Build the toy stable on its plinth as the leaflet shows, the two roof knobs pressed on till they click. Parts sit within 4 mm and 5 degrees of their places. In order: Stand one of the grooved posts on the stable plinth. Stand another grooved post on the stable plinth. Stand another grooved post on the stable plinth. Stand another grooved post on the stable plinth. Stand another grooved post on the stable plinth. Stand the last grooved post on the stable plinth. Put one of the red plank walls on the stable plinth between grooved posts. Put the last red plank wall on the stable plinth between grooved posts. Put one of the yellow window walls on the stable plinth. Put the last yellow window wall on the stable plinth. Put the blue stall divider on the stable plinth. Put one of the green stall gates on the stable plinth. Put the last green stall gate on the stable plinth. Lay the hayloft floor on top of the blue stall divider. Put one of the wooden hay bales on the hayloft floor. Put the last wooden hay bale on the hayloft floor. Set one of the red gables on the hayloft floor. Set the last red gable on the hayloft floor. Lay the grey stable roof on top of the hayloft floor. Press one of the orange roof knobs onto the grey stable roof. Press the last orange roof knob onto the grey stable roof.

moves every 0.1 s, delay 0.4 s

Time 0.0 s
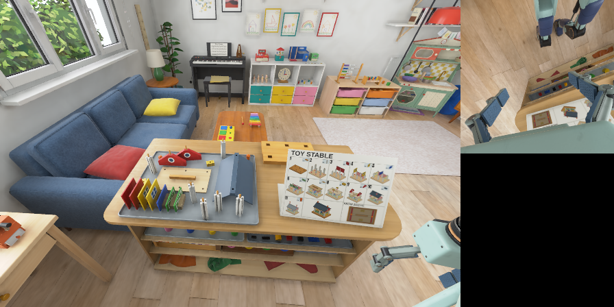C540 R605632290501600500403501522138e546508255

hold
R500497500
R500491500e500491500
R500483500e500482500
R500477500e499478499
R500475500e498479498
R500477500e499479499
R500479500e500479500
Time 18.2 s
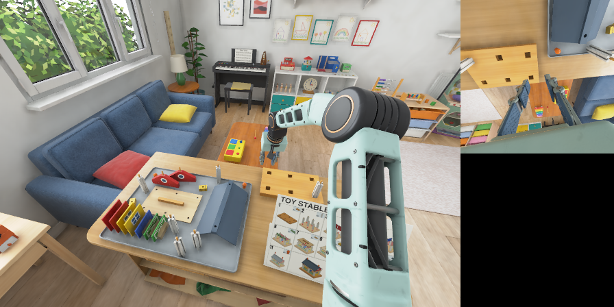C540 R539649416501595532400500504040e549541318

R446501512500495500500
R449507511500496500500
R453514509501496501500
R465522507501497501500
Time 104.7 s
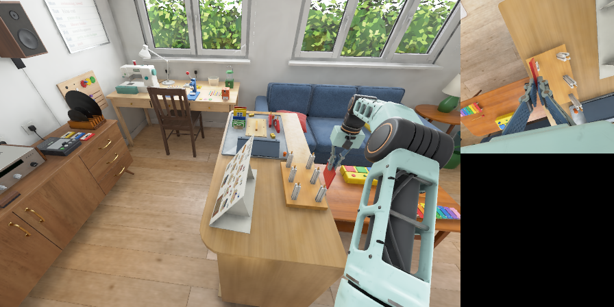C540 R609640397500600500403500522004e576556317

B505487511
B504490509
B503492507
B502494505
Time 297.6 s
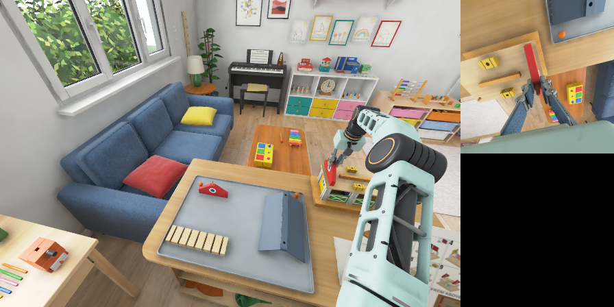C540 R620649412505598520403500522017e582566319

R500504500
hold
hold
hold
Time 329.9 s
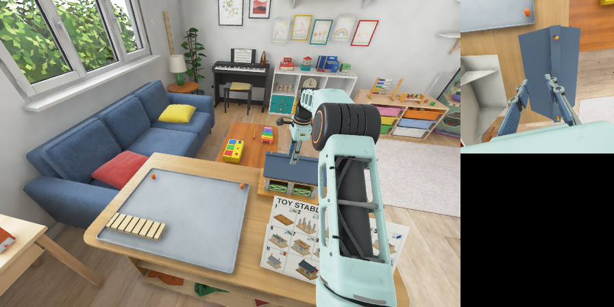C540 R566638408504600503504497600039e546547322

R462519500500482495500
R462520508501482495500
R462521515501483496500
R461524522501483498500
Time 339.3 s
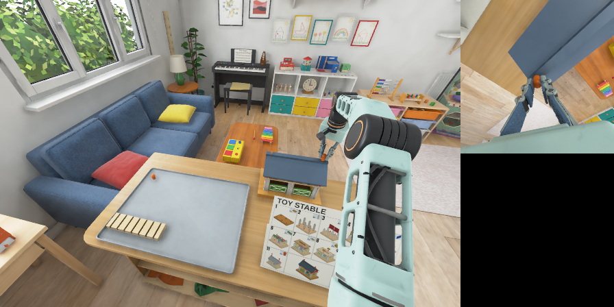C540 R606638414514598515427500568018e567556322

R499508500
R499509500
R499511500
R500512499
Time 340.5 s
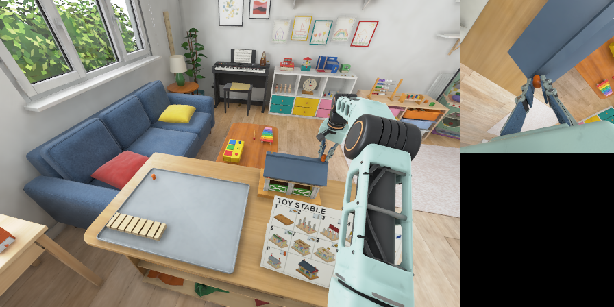C540 R607639414515598516427500569018e567556322

hold
R501498500
R500492500
R497484501
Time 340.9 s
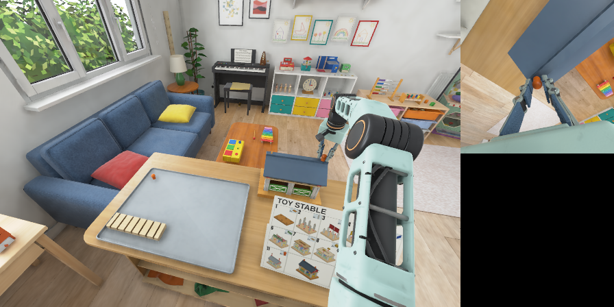C540 R606639413515598515427500569030e568555321

R488476501
R477472501500499500507
R464478501500498500500
R454490501500497500500
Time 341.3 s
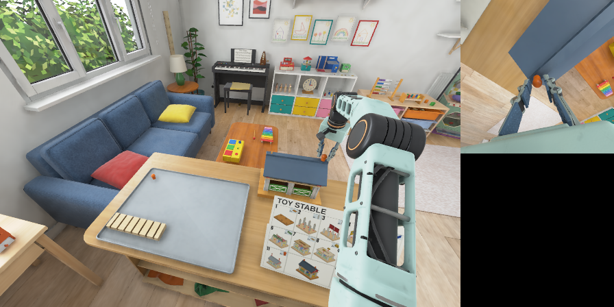C540 R606637413515598515427500569032e568555321

R448501502501497499500
R446508502502497498500
R445512502502497498500
R445514502502497499500
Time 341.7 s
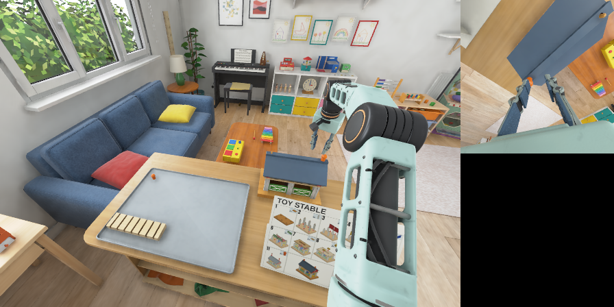C540 R594627414514598516426500567039e563549319

R446515502502496499500
R447515502502496499500
R446515502502497499500
R447514502502497498500
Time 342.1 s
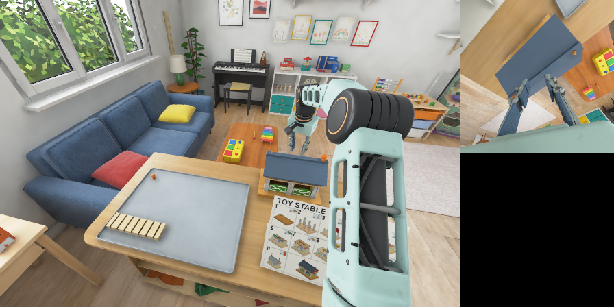C540 R570631415516597520423500564039e551542317

R446514502502497498500
R445515502502497499500
R447515502502497499500
R446515502502497499500
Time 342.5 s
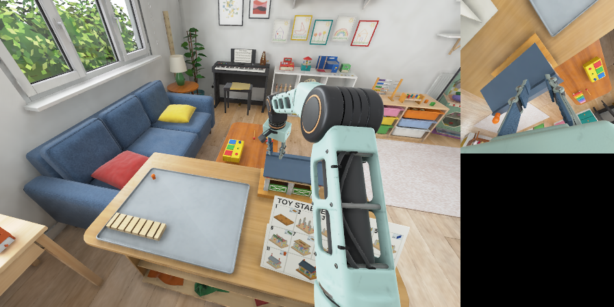C540 R547638416517596523420500559039e540540318

R446514502502497499500e475512505
R447515502501496499500
R447515502501496500500
R447517502500497500500
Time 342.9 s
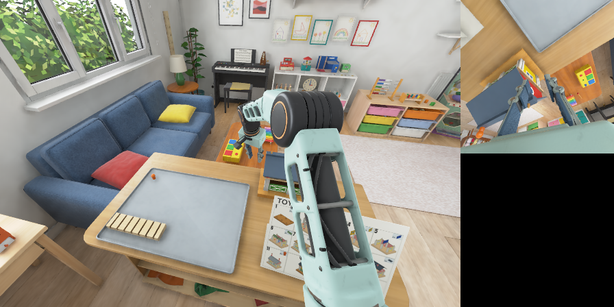C540 R523644417518595527417500556039e527542319

R449520502500497500500
R451526502500497501500
R457532501501497501500
R463538501
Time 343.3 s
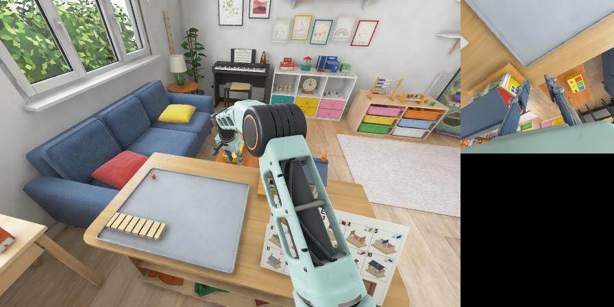C540 R500650418518594529414500552039e515549322

R475544501500498500500
R486547500
R495544500
R498535500
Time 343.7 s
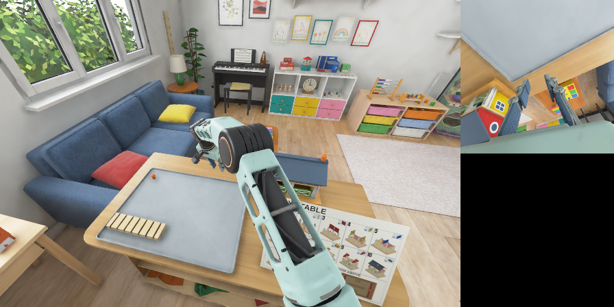C540 R479663419517594530412500548039e504562325

R500523500
R500514500
R500507500
hold
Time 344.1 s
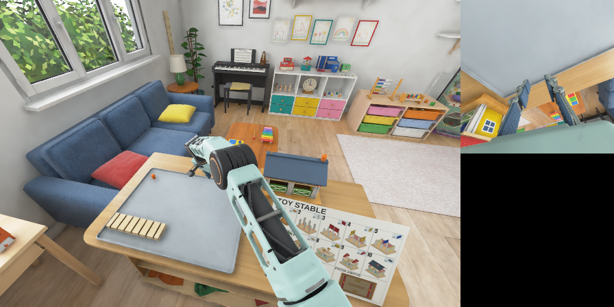C540 R474683419517594529412501547039e498579328

hold
hold
hold
B500503500
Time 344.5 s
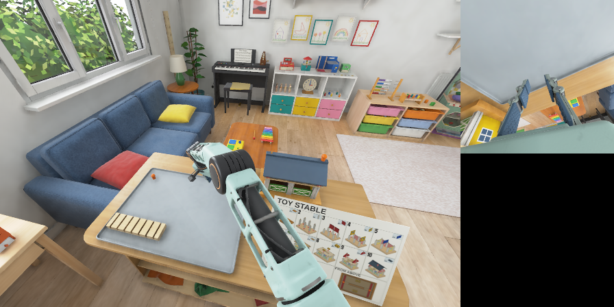C540 R474687419516594530412500547039e497582328

B500507500
B500510500
B500513500
B500517500
B499521500
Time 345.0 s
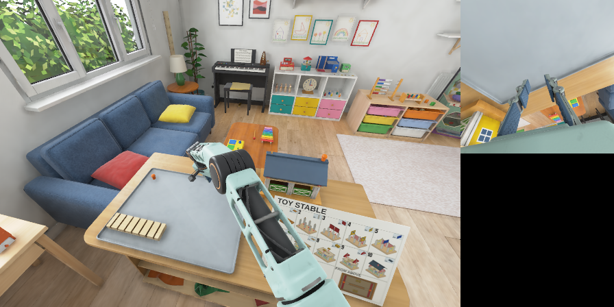C540 R473687419516594530412500547039e497582328

B499523500
B500525499
B500528499
B500530500
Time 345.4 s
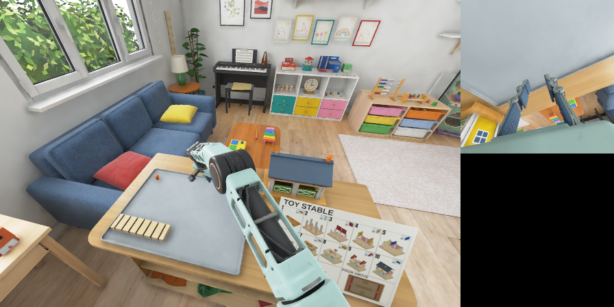C540 R473687419516594530412500547039e498582328

B499533500
B499534500
B499536500
B500537500
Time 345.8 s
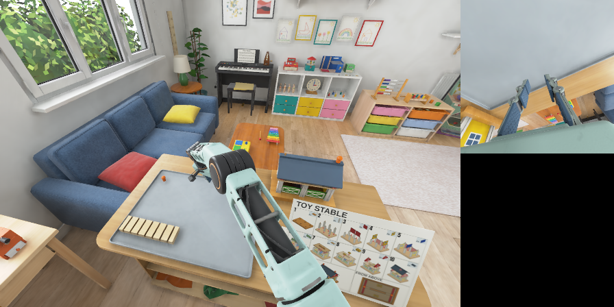C540 R474687419516594530412500547039e499582328

B500537499
B500539499
B499539500
B499539500
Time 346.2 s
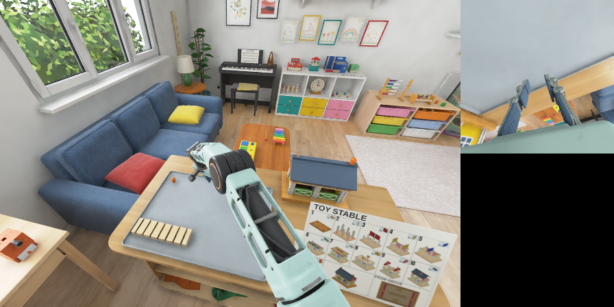C540 R474687419516594530412500547039e497582328

B499538500
B500537499
B500537499
B499536500
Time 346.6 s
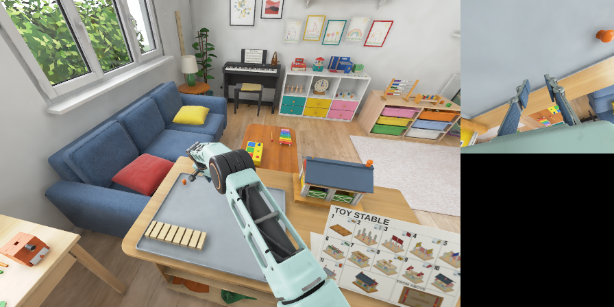C540 R474687419516594530412500547039e500582328

B499534500
B500532500
B500529500
B499527500
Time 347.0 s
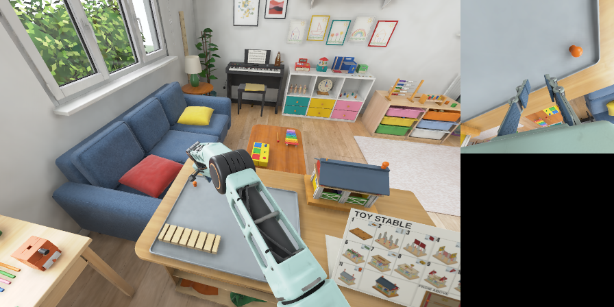C540 R474687419516594530412500547039e499582328

B499525500
B500522500
B500519499
B500516499
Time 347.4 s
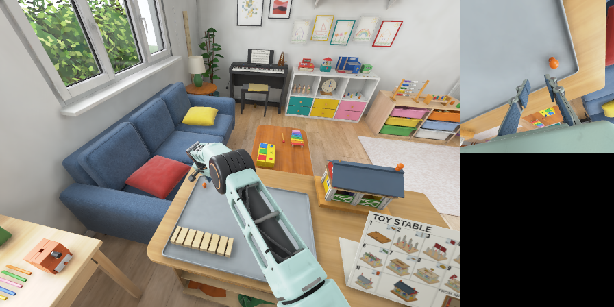C540 R474687419516594530412500547039e499582328

B500513500
B500509500
B500505500
hold
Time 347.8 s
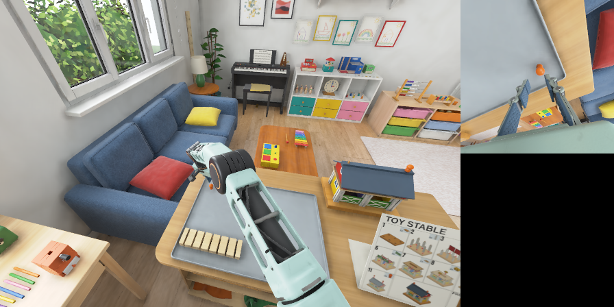C540 R474687419516594530412500547039e498582328

hold
hold
R501504498
R501510496
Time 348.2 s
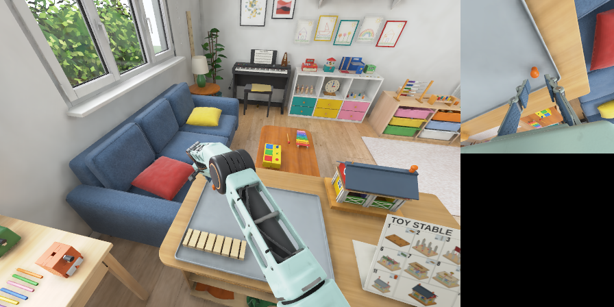C540 R474687419516594530412500547039e497582328

R500516497
R500518498
R500515500
R500509500
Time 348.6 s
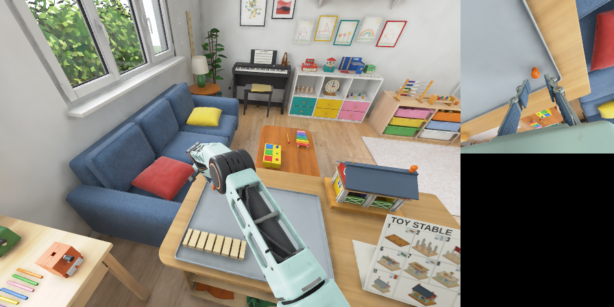C540 R474689418516594530412500547039e497582328

R500504500
hold
hold
R501500500500499500472
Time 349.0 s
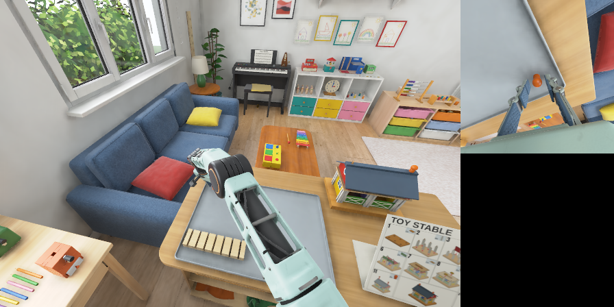C540 R474695418516594530412500547039e497586329

hold
hold
hold
hold
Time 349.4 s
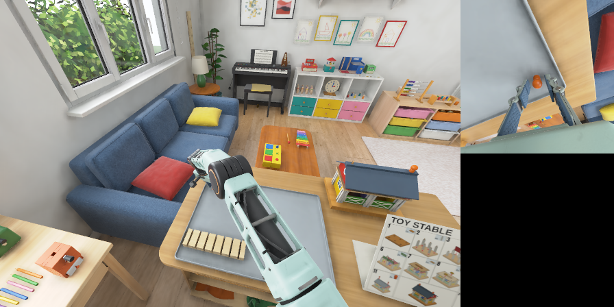C540 R474696418516594530412500547039e496587329

hold
hold
hold
R500492500
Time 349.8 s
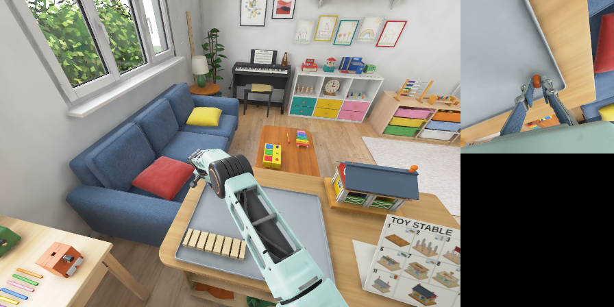C540 R474696418516594530411500546019e497586329

R501483500
R507469500
R516461499500500500500
R527459499500499500500
R537462498
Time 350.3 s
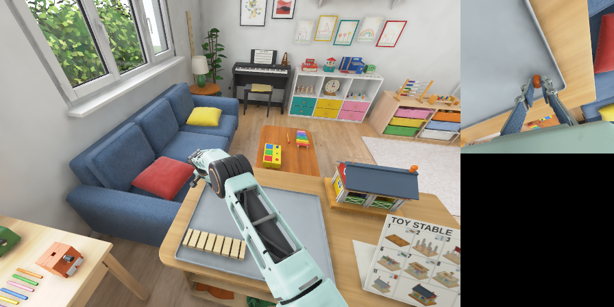C540 R474695418516594530411500546018e497585329

R545468497499498500500
R549474497499498500500
R551479497499498500500
R551482497499498500500
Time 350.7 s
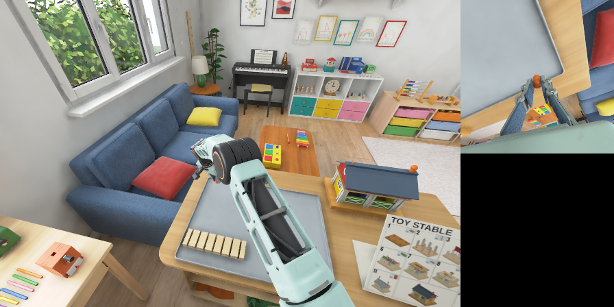C540 R481680417515594531411500545018e501570327

R552483497500498500500
R553483497500498500500
R552484497499498500500
R553484497499498499500e537486493
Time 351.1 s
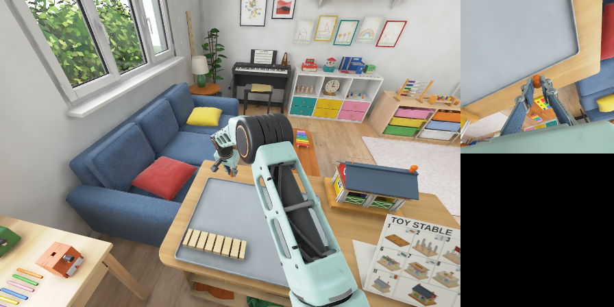C540 R504667416514594531409500542018e517552324

R552484497500498500500e536487492
R553483497500497500500e535488490
R553483497
R553483498500498500500
